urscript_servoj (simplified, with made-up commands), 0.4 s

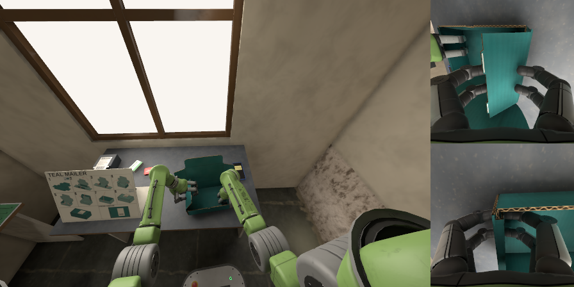R joints -9 -16 58 40 30 -99 -50, 467 -135 13, 0 0 -100, 0 100 0, 4, tips 18 -12 129, 18 8 129, -18 9 130, -18 -12 129. L joints -2 -14 59 50 62 -112 -48, 495 72 105, 2 -43 -90, -2 90 -43, 43, tips 18 30 131, 18 -30 131, -18 -30 131, -18 30 130. Torso joints 795. Base. Camera 111 -12 865, 70 -10 -70, -14 -99 0
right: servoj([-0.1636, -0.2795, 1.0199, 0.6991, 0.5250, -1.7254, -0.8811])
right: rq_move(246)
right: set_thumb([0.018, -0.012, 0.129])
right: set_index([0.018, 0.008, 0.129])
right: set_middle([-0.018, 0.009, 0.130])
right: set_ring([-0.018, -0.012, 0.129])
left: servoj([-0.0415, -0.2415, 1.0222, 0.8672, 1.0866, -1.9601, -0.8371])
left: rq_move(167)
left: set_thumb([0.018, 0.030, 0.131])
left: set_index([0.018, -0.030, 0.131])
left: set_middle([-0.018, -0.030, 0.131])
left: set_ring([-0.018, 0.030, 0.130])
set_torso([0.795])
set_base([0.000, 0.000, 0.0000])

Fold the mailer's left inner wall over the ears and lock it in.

right: servoj([-0.1665, -0.2661, 1.0010, 0.6868, 0.5205, -1.7108, -0.8848])
right: rq_move(255)
right: set_thumb([0.018, 0.001, 0.121])
right: set_index([0.018, -0.011, 0.116])
right: set_middle([-0.018, -0.012, 0.116])
right: set_ring([-0.018, 0.009, 0.117])
left: servoj([-0.1016, -0.2370, 1.0548, 0.8596, 1.0937, -1.9646, -0.7655])
left: rq_move(169)
left: set_thumb([0.018, 0.029, 0.131])
left: set_ring([-0.018, 0.029, 0.131])
set_base([0.000, 0.000, -0.0005])
